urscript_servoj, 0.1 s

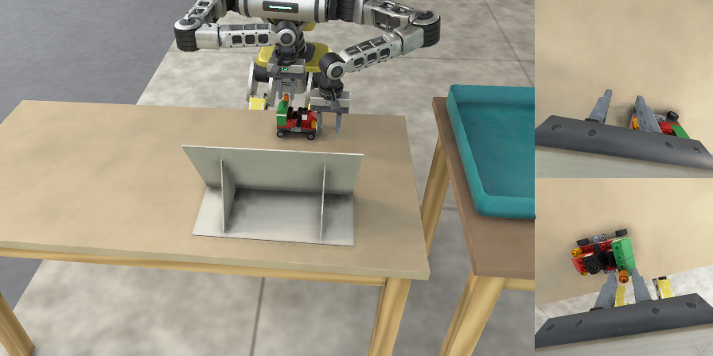R joints 88 4 -89 108 -92 91 99, 294 62 120, 0 0 -100, 10 -100 0, 26. L joints 98 53 -106 112 -89 79 63, 408 220 92, -1 0 -100, 9 -100 0, 42. Torso joints 300. Base. Camera 1622 380 948, -73 -21 -65, -26 97 -3
servoj([1.5398, 0.0633, -1.5602, 1.8931, -1.6003, 1.5901, 1.7340]) # right
rq_move(194) # right
servoj([1.7079, 0.9287, -1.8522, 1.9543, -1.5538, 1.3841, 1.0995]) # left
rq_move(158) # left
set_torso([0.300])
set_base([0.000, 0.000, 0.0000])

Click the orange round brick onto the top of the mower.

servoj([1.5588, 0.0629, -1.5380, 1.8944, -1.5754, 1.6060, 1.7354]) # right
servoj([1.7271, 0.9329, -1.8384, 1.9595, -1.5340, 1.4072, 1.0984]) # left
set_base([0.000, 0.000, 0.0001])
